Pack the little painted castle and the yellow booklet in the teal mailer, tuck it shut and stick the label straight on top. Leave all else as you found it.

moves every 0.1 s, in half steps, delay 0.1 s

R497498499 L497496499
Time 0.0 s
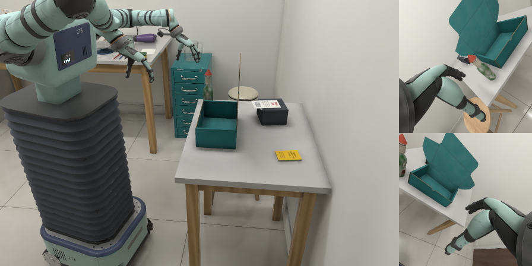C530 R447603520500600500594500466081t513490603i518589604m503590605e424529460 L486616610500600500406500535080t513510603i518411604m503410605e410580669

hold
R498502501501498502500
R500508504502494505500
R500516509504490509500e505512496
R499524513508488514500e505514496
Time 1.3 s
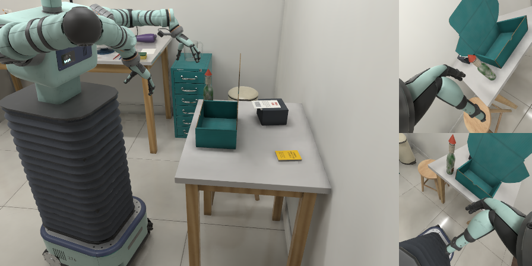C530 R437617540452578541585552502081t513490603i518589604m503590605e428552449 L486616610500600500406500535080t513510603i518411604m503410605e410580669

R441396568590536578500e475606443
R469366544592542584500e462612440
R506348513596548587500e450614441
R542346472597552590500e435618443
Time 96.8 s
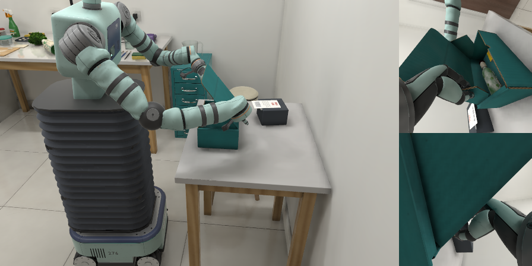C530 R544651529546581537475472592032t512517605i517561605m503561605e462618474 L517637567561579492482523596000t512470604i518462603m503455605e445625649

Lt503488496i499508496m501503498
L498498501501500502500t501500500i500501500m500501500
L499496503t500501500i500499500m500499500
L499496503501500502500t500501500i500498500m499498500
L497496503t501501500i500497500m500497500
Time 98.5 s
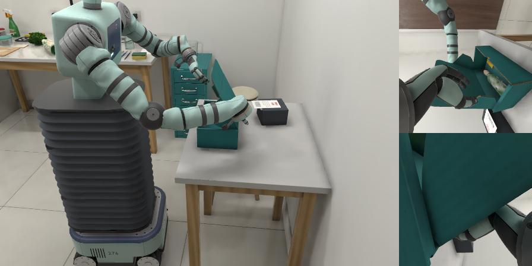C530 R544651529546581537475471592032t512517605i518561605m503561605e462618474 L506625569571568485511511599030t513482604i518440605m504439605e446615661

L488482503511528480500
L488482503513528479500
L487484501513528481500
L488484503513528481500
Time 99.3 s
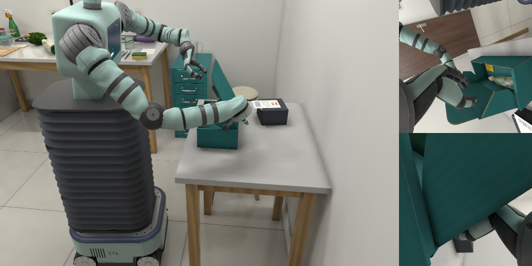C530 R544651529546581537475471592032t512517605i518562605m503561605e462618474 L502618570578550463551483584030t513482604i518440605m504439605e450597670

L492482501513528481500
L492482501513528479500
Ri499500500 L492482501513528479500
L494482501513526479500
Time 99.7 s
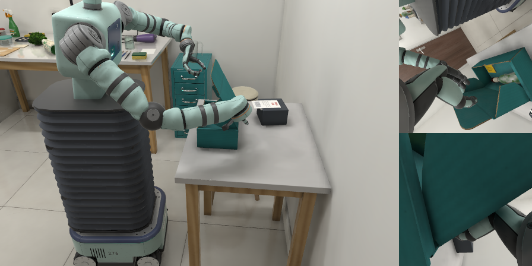C530 R544651529546581537475471592032t512517605i518562605m503561605e462618474 L500614570576542451564466569030t513482604i518440605m504439605e452591672

L493482499513528479500
L493480499513528479500
L497480497513528479500
Ri501500500 L496480495511528480500
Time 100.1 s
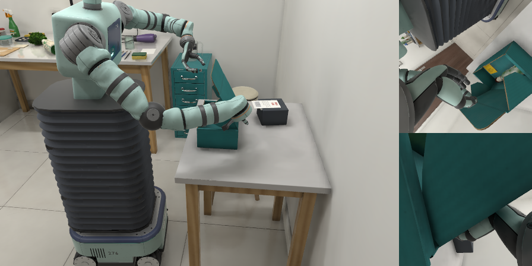C530 R544651529546581537475471592032t512517605i517562605m503561605e462618474 L499611569570536439570450551030t513482604i518440605m504439605e455587672

L497480493511526480500
L499478492513526479500
L500480491512526477500
L503480488512526477500
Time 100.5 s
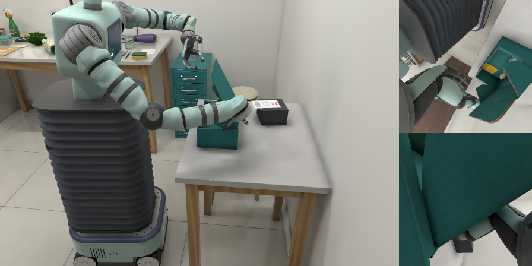C530 R544651529546581537475471592032t512517605i518562605m503561605e462618474 L499607568563532429570436534030t513482604i518440605m504439605e457584671

L509480485514526478500
L512482482514526478500
L517486479513526479500
L523486477512526477500
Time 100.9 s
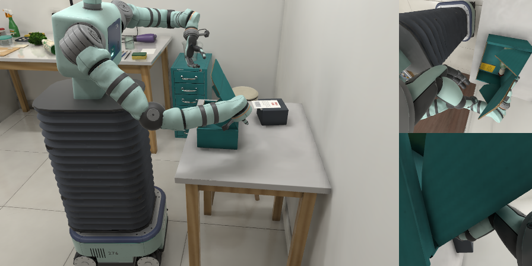C530 R544651529546581537475471592032t512517605i518562605m503561605e462618474 L502604564553530420562423513030t513482604i518440605m504439605e463582666

L525488473512524477500
L523492477512518482500
L517494484508514488500
L507494490504508494500
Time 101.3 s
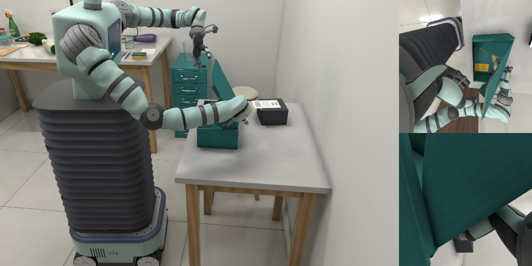C530 R544651529546581537475471592032t512517605i518562605m503561605e462618474 L507602559543530415551414496030t513482604i518440605m504439605e470580659

hold
L498496501
hold
L499496498t500497500i499502500m500503500
L511496486500498504500t500495500i499504500m500505500
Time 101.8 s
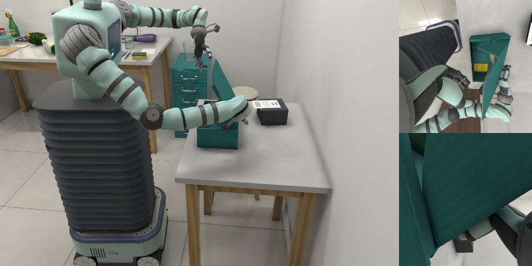C530 R544651529546581537475471592032t512517605i518562605m503561605e462618474 L508602558542530414550413494029t513482604i518440605m504440605e471580658

L524496474502500510500i500504500m500505500
L527500466502500510500t500496500i500505500m500506500
L524502461501500506500t500496500i500505500m500505500
L519506463i500505500m500506500
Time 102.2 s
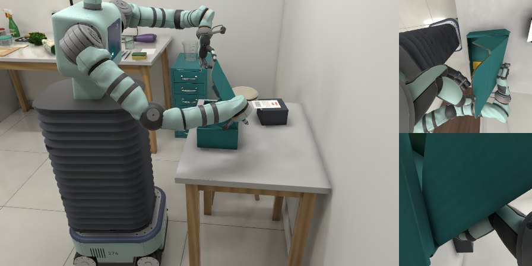C530 R544651529546581537475471592032t512517605i518562605m503561605e462618474 L514602551540534415555417493017t513476604i518446605m504447606e477580649

L513508470t500496500i500505500m500506500
L505504482500498500500t500496500i500505500m500506500
Lt500496500i500505500m500506500
Lt500496500i500505500m500506500
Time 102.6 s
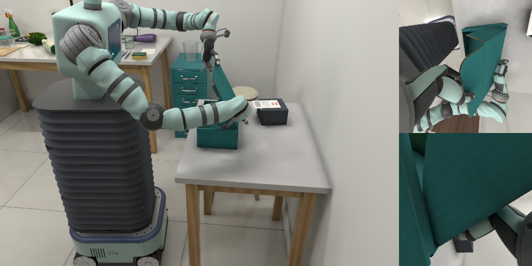C530 R544651529546581537475471592032t512517605i518562605m503561605e462618474 L516604547540534415556417493006t513472604i518451605m504454606e479581645

Lt500496500i500506500
Li500501499
Lt501490497i499508497m500503498
Ri500499499 Lt502479491i499514493m500506496
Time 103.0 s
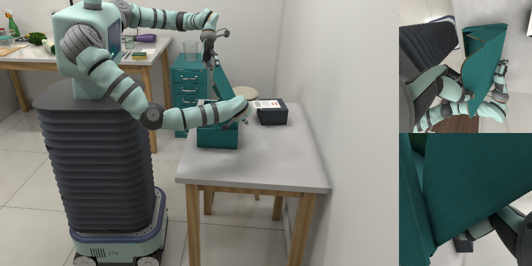C530 R544651529545581537475471592032t512517605i518562605m503561605e462618474 L516604547540534415556417493001t513470605i518453606m504458605e479581645

Lt503473486i499520490m501509494
hold
Lt502474487i498519491m500509495
Ri500501501 Lm498510495
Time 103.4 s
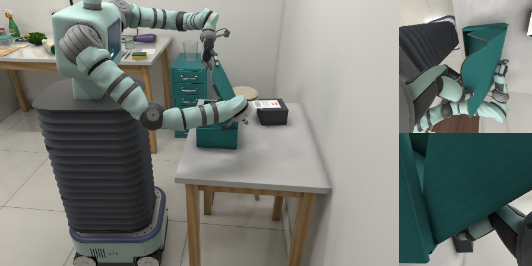C530 R544651529545581537475471593031t512517605i518561604m503561605e462618474 L516604547540534415556417493000t515468604i517456604m507458605e479581645

Li499516492m498510494
hold
L496500502498500496500
L494500501499500492500t501473486m501507496
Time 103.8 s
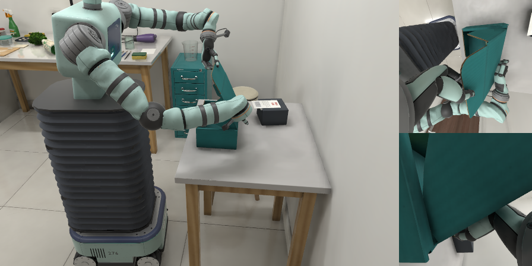C530 R544651529545581537475471592032t512517605i518562605m503561605e462618474 L516604547540534415556417493000t515468604i518456605m503461604e479580645

L492502501498500490500
L490504502497500488500
L490504502497498488500
L492504501498498490500
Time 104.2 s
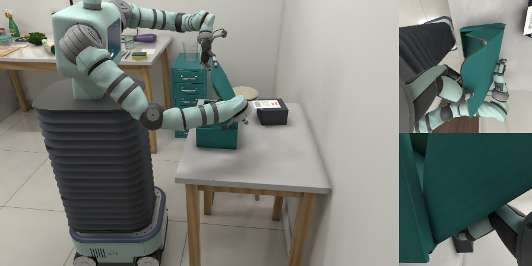C530 R544651529546581537475471592032t512517605i518562605m503561605e462618474 L514605547542530414549413494000t515468604i518456605m503460604e477583647

L492504501498500490500
L492506501499500487500t499473486i498517491
L492506501499498487500
L493506503497498488500
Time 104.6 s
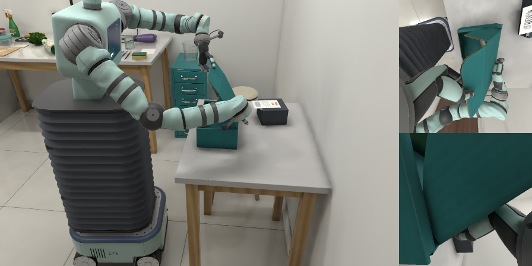C530 R544651529546581537475472592032t512517605i518562605m503561605e462618474 L512606547544526414543410494000t515468604i518456605m503460604e476584648

L493506503497500488500
L492508501499500487500
L492508501498498486500m501506497
L492510501498500486500
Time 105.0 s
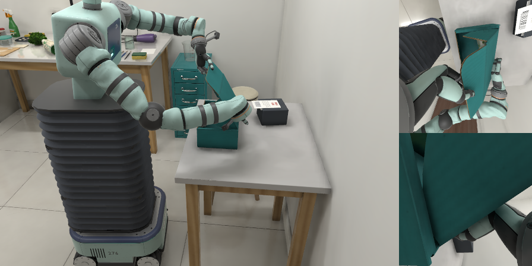C530 R544651529546581537475472593032t512517605i518561605m503561605e462618474 L510608548547520414534406496000t515468604i518456605m504460604e474588650

L494510501498500486500
L495512502497498484500
L495514502497498484500
L495514502497500484500
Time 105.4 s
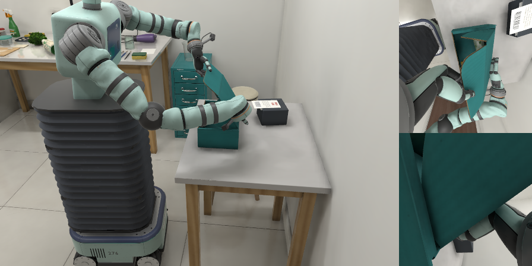C530 R544651529546581537475472593032t512517605i517561605m503561605e462618474 L509610548548514414523403497000t515469604i518457604m505460604e471592652

L496514502497500484500t498472486i498515492m499506497
Ri501501500 L496516502498498486500
L496516502498498486500
L498516501497498484500
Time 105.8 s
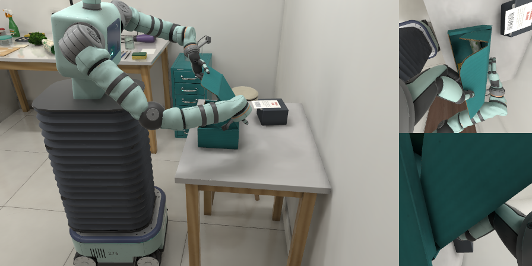C530 R544651529546581537475472593032t512517605i518561605m503561605e462618474 L507613548549507413512401498000t513469604i517457604m505460604e468597653

L498518501497498484500
L500520500497500484500
L500520500497500484500
L500520500497498484500
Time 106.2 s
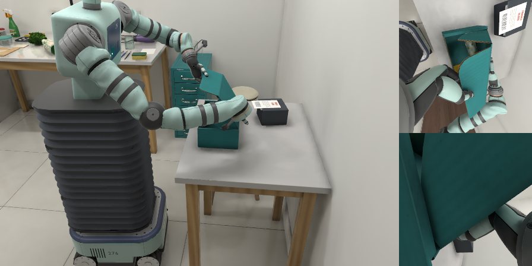C530 R544651529546581537475471593032t512517605i518561605m503561605e462618474 L507616548550500413501400500000t512469604i517458604m505460605e465602653

R497498499i501502500 L502520499499498483500t502472485i499514493
L502518499499500483500
L504520498497500484500
L504522498497498484500t503473486m499508495
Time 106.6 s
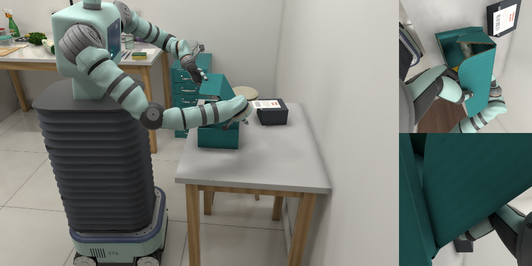C530 R544651529546581537475471593032t512517605i518562605m503561605e462618474 L507619548549493413489401502000t512468604i518458604m505459605e460608653

L505520498499498483500
L505520498499500483500
L508520499497500484500i498512493m503509495
L510520498498500486500
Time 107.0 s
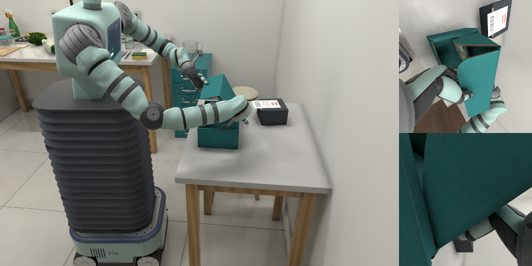C530 R544651529545581537475471593032t512517605i518562605m503561605e462618474 L508624548548484414475403504000t510468603i518459604m501457605e454615653

L512520497498498486500
L514520496498498486500i499513494m501511494
L515518495499500483500
L518518496499500483500t506474487i499512494m500513493e496508491
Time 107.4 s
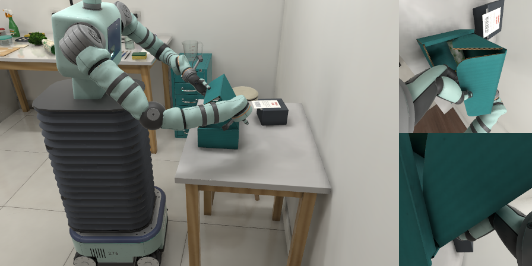C530 R544651529545581537475471593032t512517605i518562605m503561605e462618474 L511629548546478414463407505000t510467603i518459604m507456606e451620651

Ri500501500 L518516496498500486500e500504491
L518514496499500487500e500506489
L512512497499500492500t508474487i497509495m501515492e500508489
Ri501500500 Le501504493
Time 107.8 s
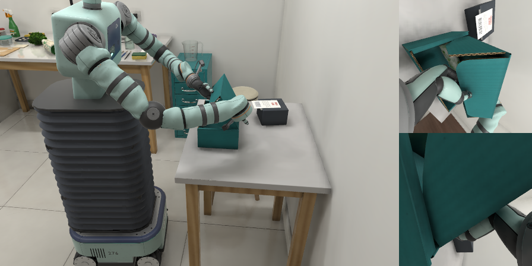C530 R544651529545581537475471593032t512517605i518562605m503561605e462618474 L515631548543473414455411506000t508467603i519461603m502455607e450621650

hold
Lt510474487m502516491
Lt510475488m502514492
Lt505487495i499504498m501508496
L497500497t499500500i501500500m501500500e509492500
L495500498502500504500t500501500i500499500m500499500e512488503
